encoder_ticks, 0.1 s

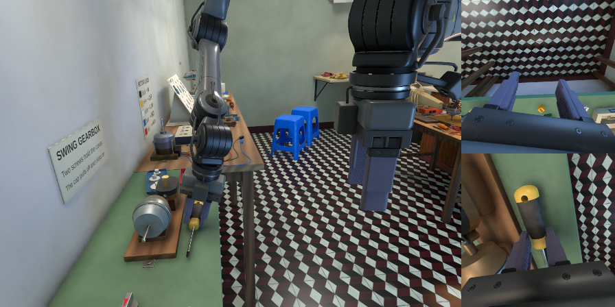R joints 15 14 -69 62 -7 -60 25, 346 -106 25, 21 -18 -96, -72 63 -28, 27. L joints -26 -1 2 118 2 -92 -53, 280 260 226, 0 0 -100, 75 67 0, 62. Torso joints 729. Base. Camera 626 417 409, -57 -75 -35, -78 62 -4
2222,2207,1260,2754,1963,1370,2337,27,1750,2033,2076,3392,2070,1001,1446,62,729,0,0,2048

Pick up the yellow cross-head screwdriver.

2222,2202,1255,2746,1968,1373,2337,25,1750,2033,2076,3391,2070,1002,1446,62,730,0,0,2048
